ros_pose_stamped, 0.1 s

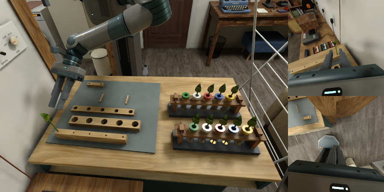R 373 -142 1260, 0 0 -100, 0 -100 0, 4. L 784 238 1036, 82 4 -58, 6 -100 2, 28. Base. Camera 998 744 1485, -62 -33 -71, -43 90 -5
right_pose: {position: {x: 0.3729, y: -0.1423, z: 1.2597}, orientation: {x: 1.000, y: -0.001, z: -0.002, w: 0.002}}
right_gripper: {position: 0.0040}
left_pose: {position: {x: 0.7841, y: 0.2376, z: 1.0363}, orientation: {x: -0.887, y: -0.029, z: -0.460, w: 0.006}}
left_gripper: {position: 0.0278}
base: {forward: 0.0000, left: 0.0000, turn_left: 0.000}

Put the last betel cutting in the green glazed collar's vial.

right_pose: {position: {x: 0.3730, y: -0.1423, z: 1.2596}, orientation: {x: 1.000, y: -0.001, z: -0.002, w: 0.002}}
right_gripper: {position: 0.0070}
left_pose: {position: {x: 0.7872, y: 0.2380, z: 1.0342}, orientation: {x: -0.887, y: -0.029, z: -0.460, w: 0.006}}
base: {forward: 0.0000, left: -0.0001, turn_left: 0.000}
